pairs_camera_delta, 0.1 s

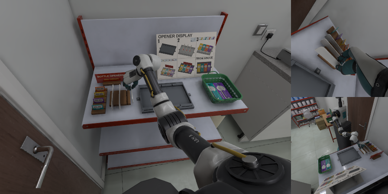R -83 -55 804, -5 42 91, -99 10 -10, 0, tips 15 41 124, 24 55 125, 7 55 125, -10 42 57, -22 41 51. Base. Head -29 45. Camera 1480, 1 -69 -72

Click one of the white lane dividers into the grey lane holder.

position x=+66 y=-4 z=+6 rotation rx=-1.0 ry=-1.4 rz=-0.8 thumb thumb_x=+2 thumb_y=+20 thumb_z=-8 index index_x=-2 index_y=-10 index_z=-4 middle middle_x=-1 middle_y=-9 middle_z=-5 ring ring_x=+0 ring_y=+0 ring_z=+0 little little_x=+1 little_y=+0 little_z=+0
